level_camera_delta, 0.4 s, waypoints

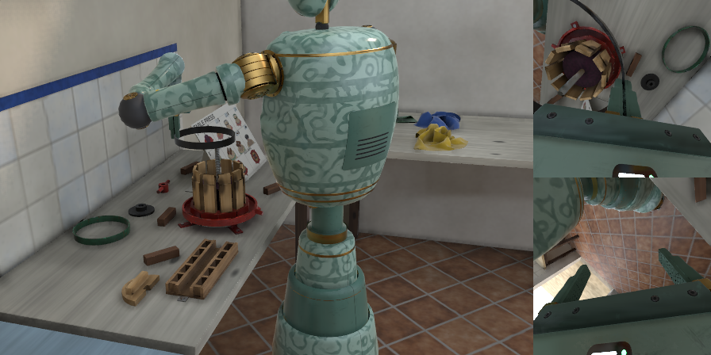R 128 458 2012, 31 85 -42, -48 52 71, 110. L -297 504 1740, 0 100 -2, -100 0 6, 2. Base. Camera 821, -1 35 94, 100 2 0

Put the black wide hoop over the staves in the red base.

R393535426471576494500 L539505599501552499498 B500500500
